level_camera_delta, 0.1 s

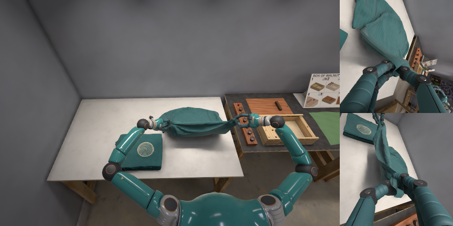R 420 879 693, -69 54 49, 16 -54 82, 0, tips 0 -5 144, 12 -1 145, -12 6 148. L -13 958 718, 64 61 47, 52 -79 32, 0, tips 0 5 146, 12 -3 146, -12 -6 148. Base. Camera 1201, 0 76 65, 100 1 0

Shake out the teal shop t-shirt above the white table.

R501520472497498498500t500529480i500480487m500472483 L500519474499504502500t500466476i500523486m500529483 B500500500
